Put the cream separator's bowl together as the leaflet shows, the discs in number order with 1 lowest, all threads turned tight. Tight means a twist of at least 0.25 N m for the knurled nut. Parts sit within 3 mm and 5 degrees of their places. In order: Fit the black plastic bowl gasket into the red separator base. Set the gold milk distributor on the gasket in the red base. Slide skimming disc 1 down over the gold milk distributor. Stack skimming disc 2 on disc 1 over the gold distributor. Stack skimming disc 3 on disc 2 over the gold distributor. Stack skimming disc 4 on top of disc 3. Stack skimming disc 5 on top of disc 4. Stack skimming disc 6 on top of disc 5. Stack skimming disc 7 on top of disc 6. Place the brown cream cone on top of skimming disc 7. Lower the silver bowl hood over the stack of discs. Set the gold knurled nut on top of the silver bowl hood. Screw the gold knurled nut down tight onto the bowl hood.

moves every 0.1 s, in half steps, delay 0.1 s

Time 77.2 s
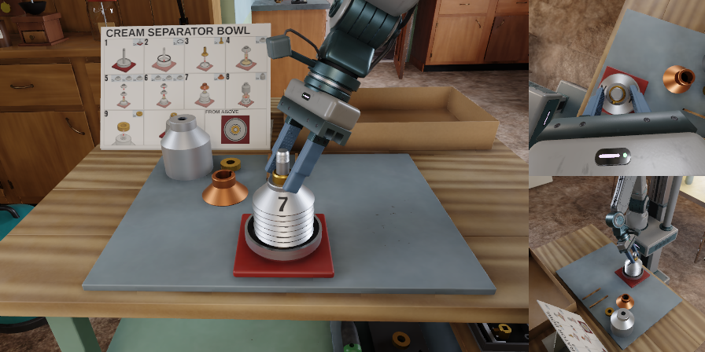C530 R505569365454586479459500591061e565465314

hold
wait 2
R513488508
R530476522
R538468546
R531472570
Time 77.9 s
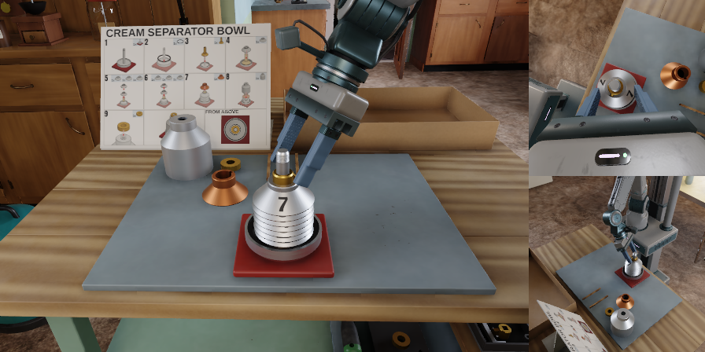C530 R509566368454586479459500591062e566465313

R498490585
R464512583
R438528575500498500500
R427536566
R423540559
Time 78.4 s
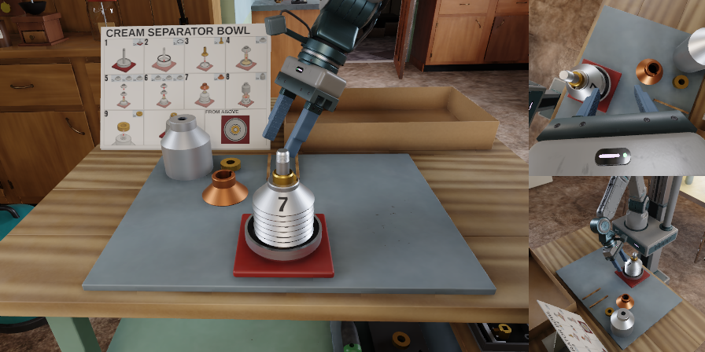C530 R503567388455586479458500591062e561472327

R421544553
R423546548
R428546543
R443540531
R460530519
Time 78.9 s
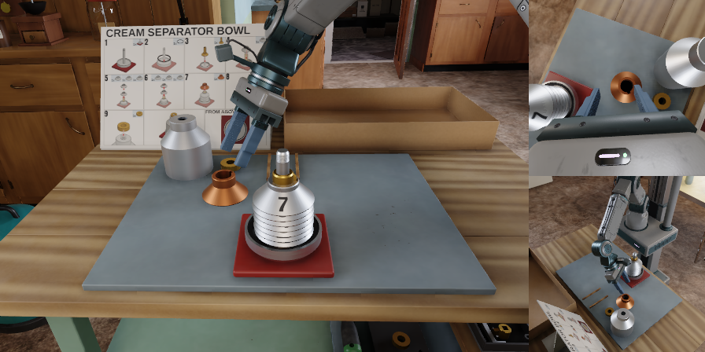C530 R484579401455586478458501591062e549488343

R478518509
R489512506
hold
hold
hold
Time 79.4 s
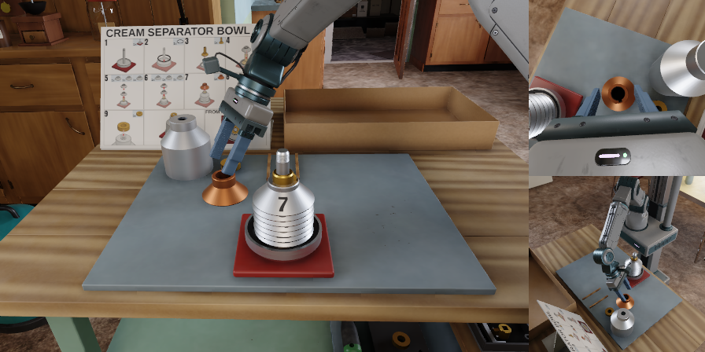C530 R479583403454586479458500591062e545493346

R500500500
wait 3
R500514500
R500528500
R500534500
R500530500
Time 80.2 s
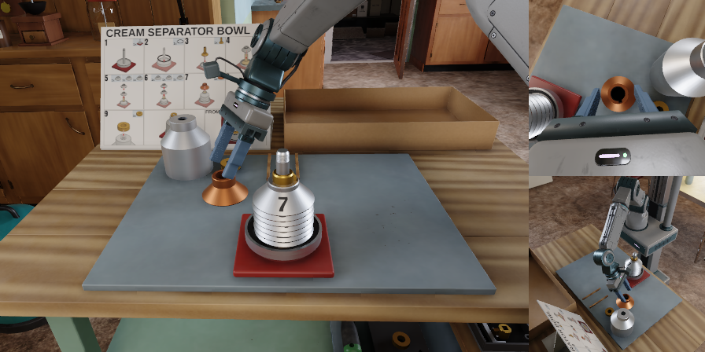C530 R479585403454586479458500591062e544495347

R500522500
R500512500
R500504500
hold
R500500500500500500471
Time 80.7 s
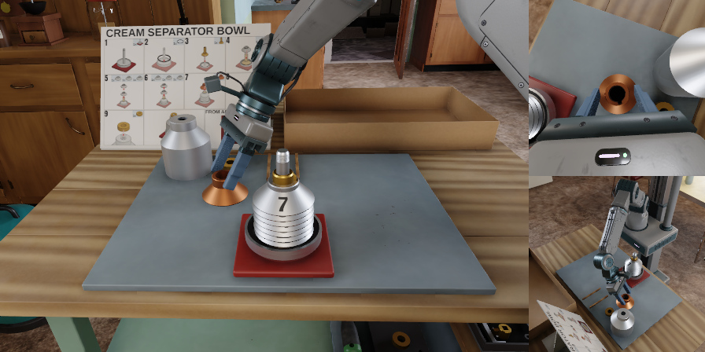C530 R479590403454586479458500591062e544497349

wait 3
R500500500
hold
hold
R501478497
R503454495
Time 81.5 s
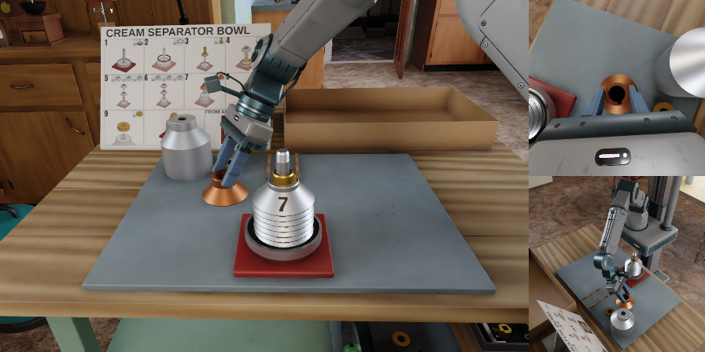C530 R479590403454586479458500591043e544497349

R510426486502508499500
R517412475500518500500e517436442
R526406464500526500500e524424427
R529412455500530500500
R534418451499532498500
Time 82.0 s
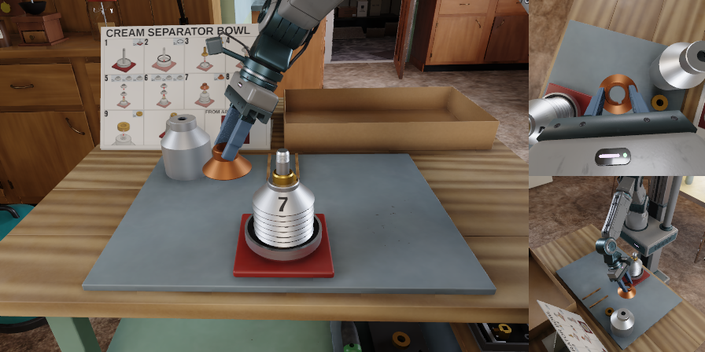C530 R482572399452586485469500595043e548484337

R539422445499536498500
R542428442500538500500
R545432437500536500500
R547440432498536501500
R548452429500534500500
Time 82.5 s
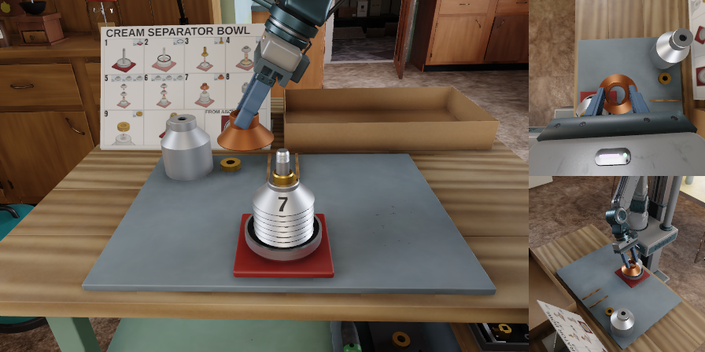C530 R492552384450587501501499600043e560466312

R552472426500530500500
R549494431499524498500
R535518453497516499500
R517532475499508498500
R506530492
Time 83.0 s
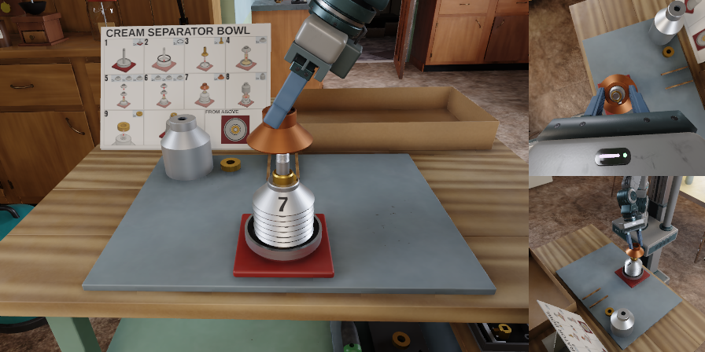C530 R504546367451586513525500597043e575459291

R501518496500500500500
R501508497
hold
hold
hold
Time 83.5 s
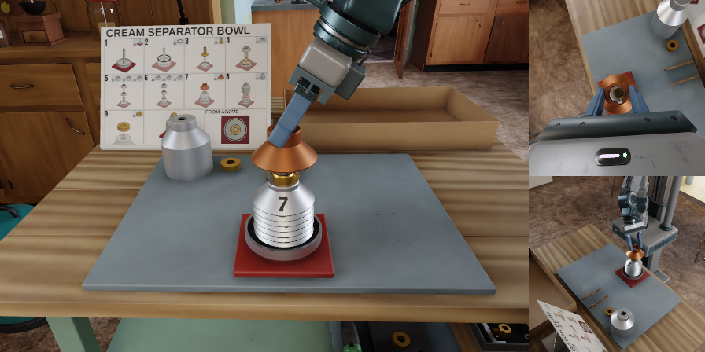C530 R505552365452587513527500596043e575459291

hold
R499516503
R496534501
R498550501
R500552500
R502546499
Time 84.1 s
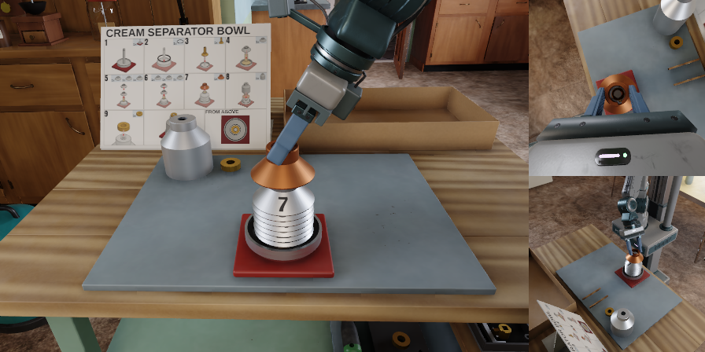C530 R505559366452587513527500596043e572460294

R500534500
R500520500
R501510502
R502506499
R502502499500500500519
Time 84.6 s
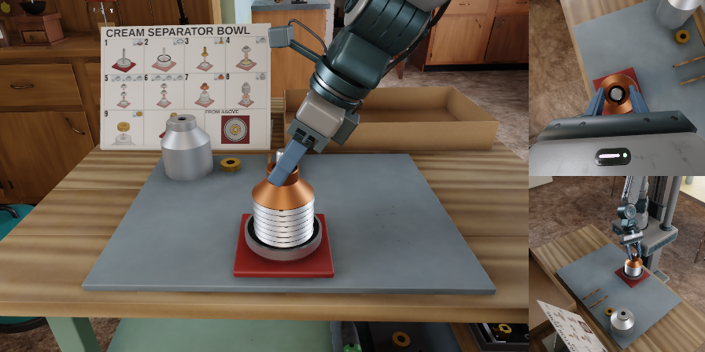C530 R505566366452587514527500596043e569461298

hold
R500502500
hold
hold
hold
R497478503
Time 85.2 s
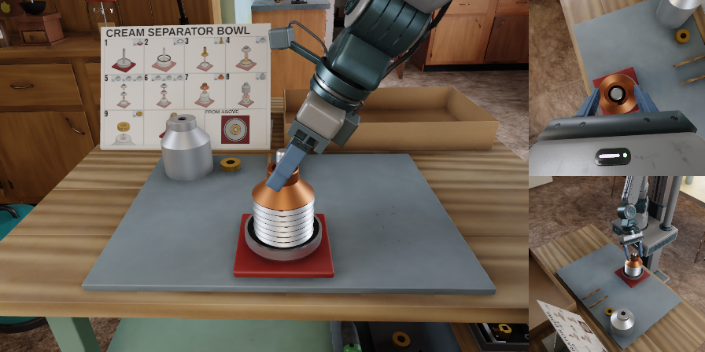C530 R505566366452587514527500596062e569461298

R491458511
R477446533
R460448557
R446460574
R440476581500500500510
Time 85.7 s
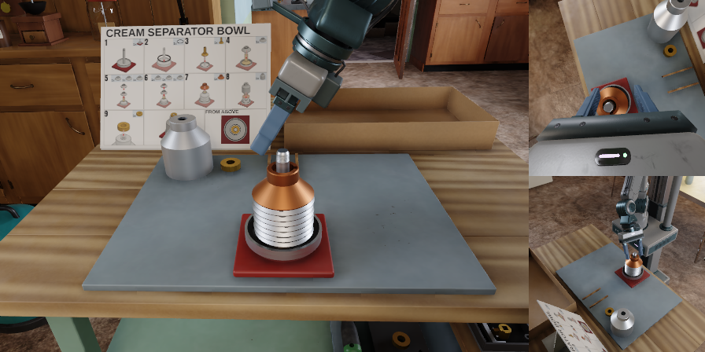C530 R499555374452587513527500596062e568461299

R437490584
R437498584
R439504583
R439508583
R439512585
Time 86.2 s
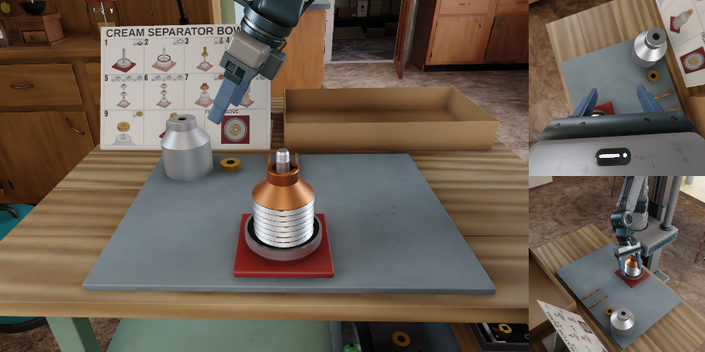C530 R482554396452587513527500596072e554469316

R439514585
R439518583
R438522581
R442524580
R446524574
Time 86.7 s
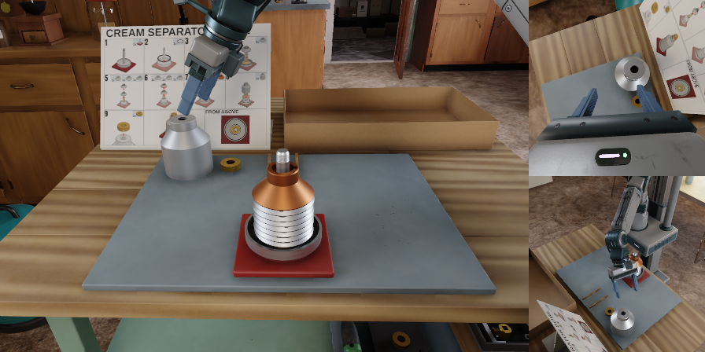C530 R466559418452587513527500596072e540486335

R460522557
R471520539
R484512522
R491510511
hold
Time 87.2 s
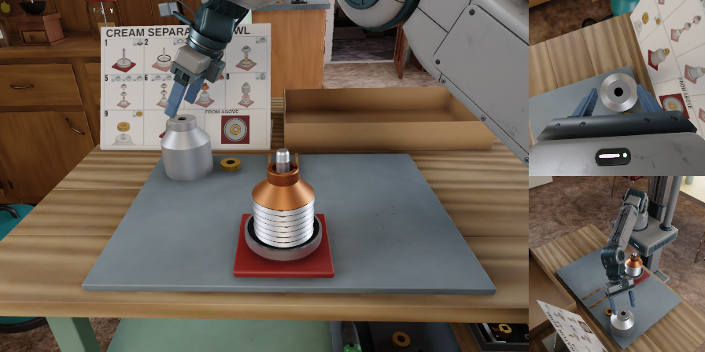C530 R458564429452587513527500596072e532504347

hold
hold
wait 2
R500514500
R500530500
R500534500
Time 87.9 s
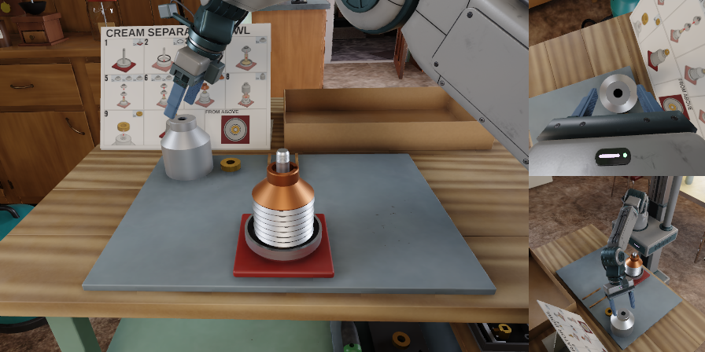C530 R458565430452587513527500596072e532504347

R502528499
R502520499
R500512500
hold
R500500500
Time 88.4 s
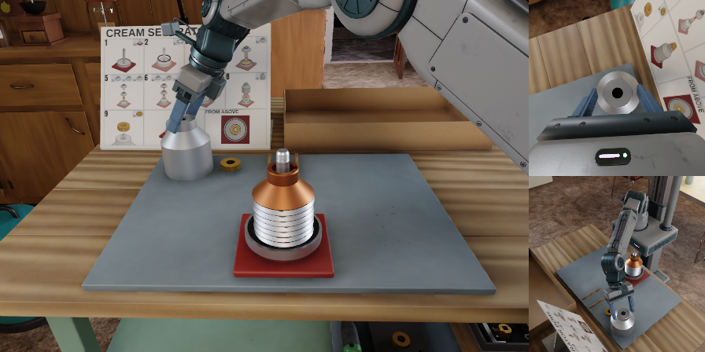C530 R458572430452587513527500596072e531506348

R500500500500498500470
hold
hold
hold
hold
hold
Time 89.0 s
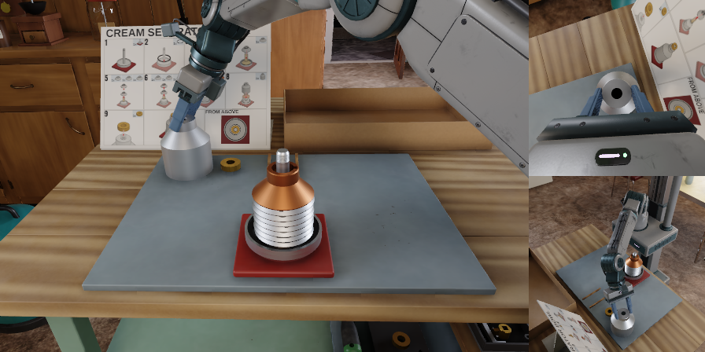C530 R458572430452587513526500597053e531506348

R503478497
R506454494
R516426478
R531412460
R541412446
R547420438
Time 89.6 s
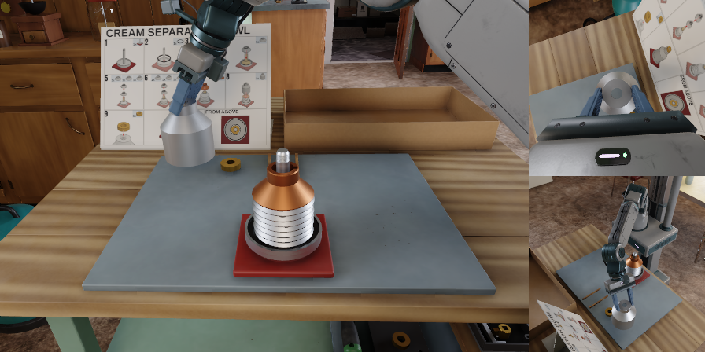C530 R460563427452587513526500597053e535497343

R550432433
R553438430
R556444427
R557446424
R557450423
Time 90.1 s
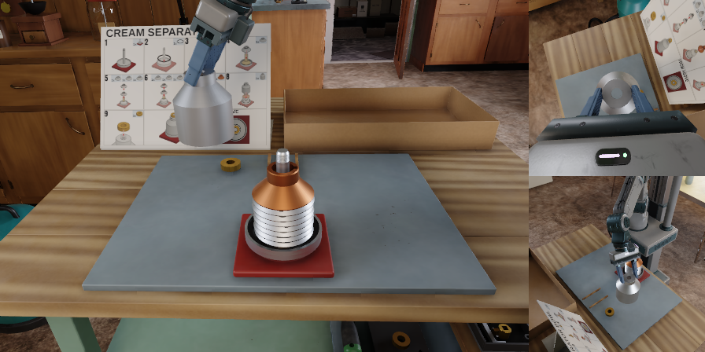C530 R474543408452587513526500597053e547476325

R559454422
R558458420
R560460419
R560464419
R562468419
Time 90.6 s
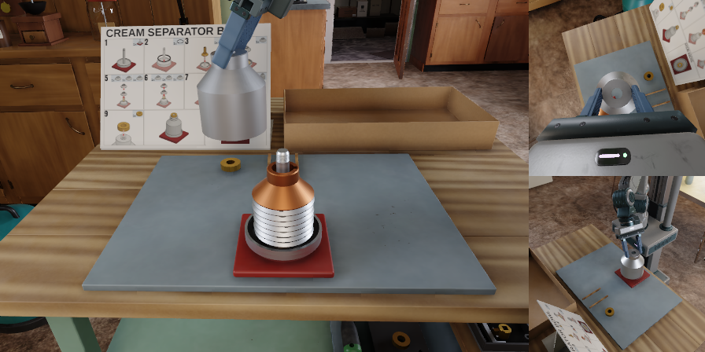C530 R489532388452587513526500597053e562463306

R560476419
R555486423
R544498441
R529508461
R517512480
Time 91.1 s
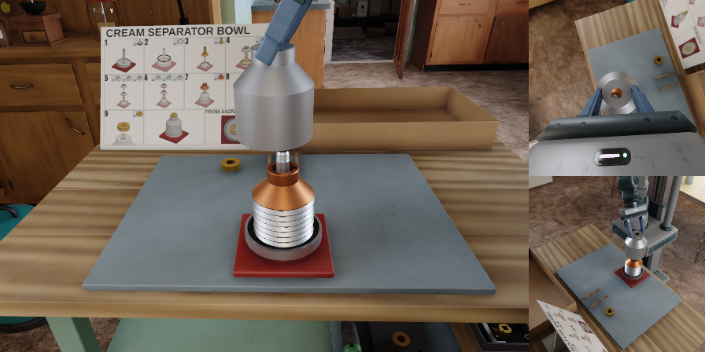C530 R503527368452587513526500597053e578459287

R507510489
R501504497
hold
R500498500
hold
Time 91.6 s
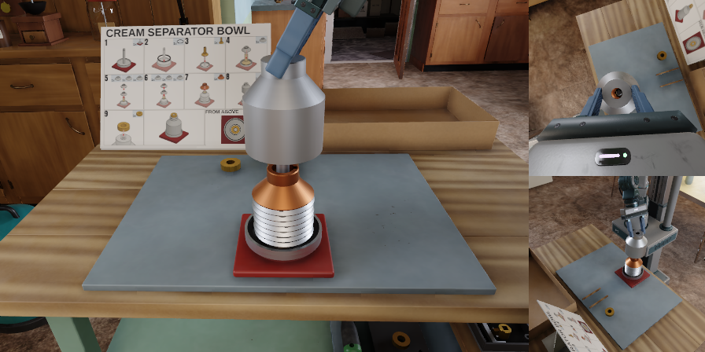C530 R505530365452587513526500597053e580459285

hold
hold
R500518500
R498542501
R498568501
R500584500
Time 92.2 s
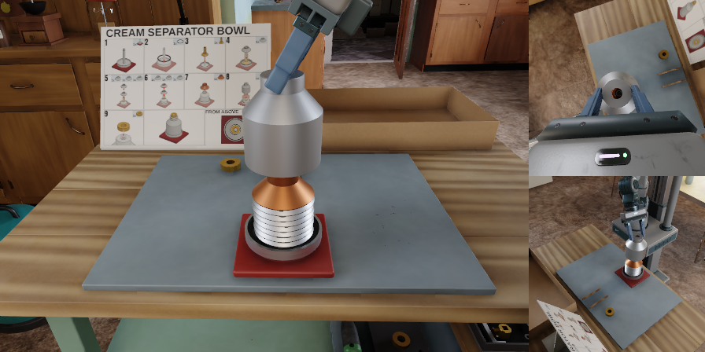C530 R505536366452587513526500597053e579459286

R502590499
R502586499
R504568499
R504550499
R502534499
